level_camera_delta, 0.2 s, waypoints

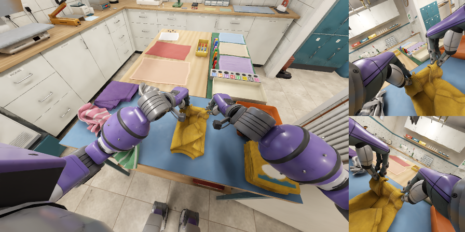R 155 392 327, -17 92 35, 0 -36 93, 0, tips 16 35 126, 25 49 125, 3 52 127, -13 47 121. L 51 391 352, 30 92 25, -38 35 -86, 2, tips 15 -36 125, 21 -53 126, 4 -54 126, -13 -47 121. Base. Camera 502, 0 80 60, 100 0 0

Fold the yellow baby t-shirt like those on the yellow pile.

R493503477505501501499t501527489i494488494m502490495r500500500 L493503476504499498498t503473489i499516493m500509496r500500500 B500500500
